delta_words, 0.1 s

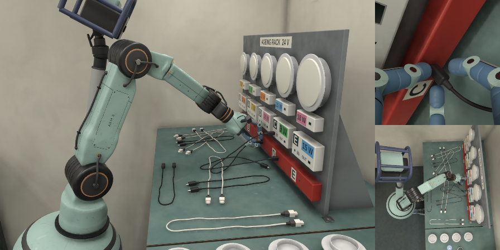R 256 385 1043, 75 66 3, -66 75 -2, 25, tips 0 -16 144, 20 11 146, -20 11 146. Base. Camera 1252, -1 29 96, 100 4 0

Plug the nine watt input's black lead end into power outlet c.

R up 1 open 8t500490504i501501501m499501501 B500500500
